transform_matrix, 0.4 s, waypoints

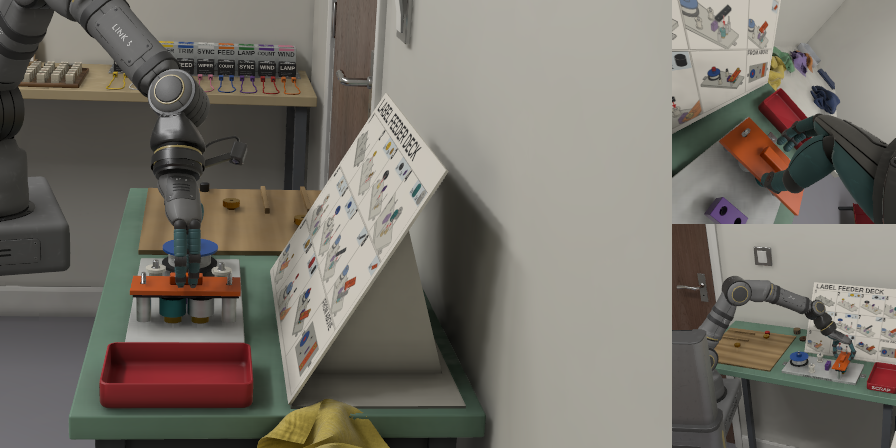R 262 -491 78, 0 0 -100, -24 -97 0, 42, tips 13 12 105, 20 66 106, 5 67 106. Base. Camera -42 -1750 541, 35 89 -29, 93 -35 5
matrix: 0.970 -0.244 0.002 0.262 -0.244 -0.970 -0.001 -0.491 0.002 0.001 -1.000 0.078; gripper: 0.042; thumb: 0.013 0.012 0.105; index: 0.020 0.066 0.106; middle: 0.005 0.067 0.106
base: 0.000 0.000 0.000

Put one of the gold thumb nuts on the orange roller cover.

matrix: 0.980 -0.201 0.004 0.297 -0.201 -0.980 -0.002 -0.446 0.004 0.001 -1.000 0.106
